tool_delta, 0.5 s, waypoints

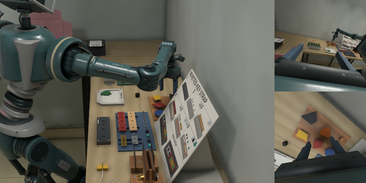R 150 793 1761, 5 100 3, 79 -2 -61, 64. L -583 619 2103, 100 7 -6, -6 -3 -100, 110. Base. Camera 882, 0 41 91, 100 -1 0

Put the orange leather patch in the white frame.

R506522529502493500500 L501500500 B500500500
